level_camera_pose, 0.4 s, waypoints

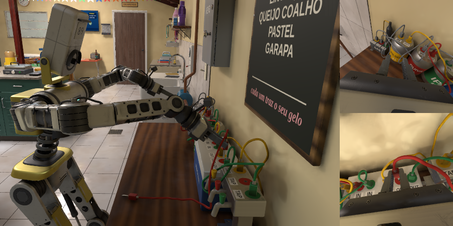R 183 335 798, 81 58 1, 1 0 -100, 17. L 3 299 1355, 81 48 34, 39 -1 -92, 32. Base. Camera 553, 1 28 96, 100 -2 0
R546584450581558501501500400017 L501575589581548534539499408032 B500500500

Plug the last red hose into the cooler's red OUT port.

R546576449581558501501500400000
